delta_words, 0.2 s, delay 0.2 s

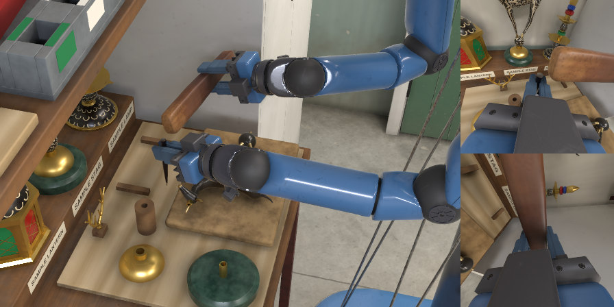R -39 863 1157, -83 34 45, -31 -94 14, 37. L -126 915 991, -75 33 57, 60 0 80, 9. Base. Camera 1118, 0 68 73, 100 -1 0

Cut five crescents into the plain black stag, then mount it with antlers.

R left 47 down 28 away 13 tipnear 5 ccw 2 tipright 16 close 9 L left 44 down 22 near 32 ccw 3 close 9 B500500500
